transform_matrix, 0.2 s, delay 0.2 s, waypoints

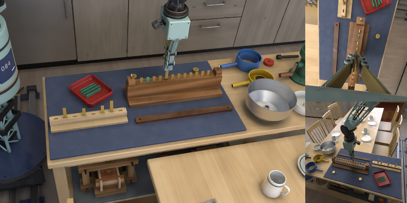R 832 105 176, 0 0 -100, -50 87 0, 1. Base. Camera 1019 -1042 1081, -14 70 -69, 96 27 8
matrix: -0.866 -0.500 -0.003 0.832 -0.500 0.866 -0.001 0.105 0.003 0.001 -1.000 0.176; gripper: 0.001
base: 0.000 0.000 0.000

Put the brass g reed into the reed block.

matrix: -0.865 -0.502 -0.004 0.832 -0.502 0.865 -0.003 0.105 0.006 -0.001 -1.000 0.173; gripper: 0.000
